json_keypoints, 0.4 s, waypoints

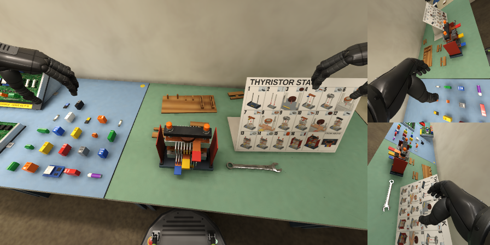R 407 -400 319, 0 0 -100, 50 87 0, 70, tips 15 4 124, 21 89 125, 4 89 126, -12 89 122, -27 91 108. L 393 336 311, 5 0 -100, -41 91 -3, 70, tips 15 -4 124, 21 -89 125, 4 -89 125, -13 -90 121, -28 -91 108. Base. Head 0 48. Camera 102 0 563, 62 0 -79, 0 -100 0
{"right": {"points": [406.5, -400.2, 438.8, 384.5, -439.0, 318.7, 429.1, -361.1, 318.9], "thumb": [15.0, 4.3, 124.3], "index": [21.0, 89.1, 125.4], "middle": [4.0, 89.1, 125.6], "ring": [-12.4, 89.5, 121.7], "little": [-27.5, 91.3, 108.5]}, "left": {"points": [386.3, 336.5, 430.6, 374.3, 377.0, 309.6, 411.4, 295.1, 311.9], "thumb": [14.5, -4.1, 124.4], "index": [21.1, -88.9, 125.3], "middle": [3.8, -89.2, 125.4], "ring": [-12.7, -90.0, 121.5], "little": [-27.8, -91.3, 108.1]}, "base": [0.0, 0.0, 0.000], "head": [0.000, 0.837]}

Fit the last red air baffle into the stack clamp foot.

{"right": {"points": [407.3, -400.2, 438.8, 384.7, -438.8, 318.7, 429.4, -361.0, 318.8], "thumb": [15.0, 4.4, 124.4], "index": [20.9, 89.5, 125.3], "middle": [4.1, 88.9, 125.6], "ring": [-12.4, 89.7, 121.7], "little": [-27.4, 91.4, 108.4]}, "left": {"points": [404.6, 400.6, 436.9, 383.3, 438.9, 316.4, 427.8, 360.6, 317.3], "thumb": [14.6, -4.2, 124.4], "index": [21.1, -89.1, 125.3], "middle": [3.9, -89.4, 124.8], "ring": [-12.8, -90.2, 121.5], "little": [-27.1, -91.7, 108.2]}, "base": [-0.5, -0.1, 0.000], "head": [0.002, 0.837]}
